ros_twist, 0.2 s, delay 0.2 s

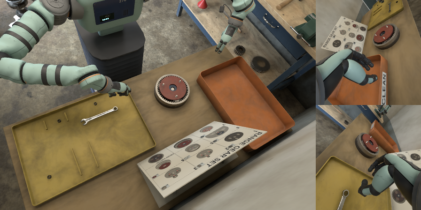R 443 -129 111, 1 -1 -100, 29 96 0, 15, tips 14 19 90, 14 57 91, 5 37 62. L 430 387 168, 1 0 -100, -64 77 0, 20, tips 12 -23 104, 20 -55 106, 6 -56 105. Base. Camera 828 -257 890, -32 29 -90, 47 88 12

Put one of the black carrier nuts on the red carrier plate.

right_twist: {linear: {x: -0.105, y: -0.187, z: -0.034}, angular: {x: 0.04, y: 0.01, z: 1.09}}
right_gripper: {position: 0.014}
right_thumb: {thumb_x: -0.005, thumb_y: -0.017, thumb_z: 0.009}
right_index: {index_x: -0.009, index_y: 0.022, index_z: 0.007}
right_middle: {middle_x: 0.000, middle_y: 0.000, middle_z: 0.000}
left_twist: {linear: {x: 0.000, y: 0.000, z: 0.000}, angular: {x: 0.00, y: 0.00, z: 0.00}}
left_gripper: {position: 0.020}
left_thumb: {thumb_x: 0.000, thumb_y: 0.000, thumb_z: 0.000}
left_index: {index_x: 0.000, index_y: 0.000, index_z: 0.000}
left_middle: {middle_x: 0.000, middle_y: 0.000, middle_z: 0.000}
cmd_vel: {linear: {x: 0.000, y: 0.000}, angular: {z: 0.00}}
